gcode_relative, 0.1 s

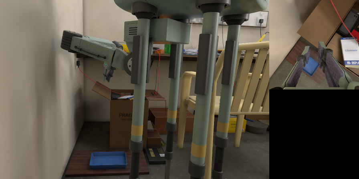R 695 -251 571, 44 -7 -89, -18 -98 -1, 21. Camera -339 730 764, 61 -77 -18, -78 -62 3

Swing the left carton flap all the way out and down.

G91 G1 X18.7 Y-6.6 Z-9.2 A-0.3 B-0.2 C0.0 S20.6
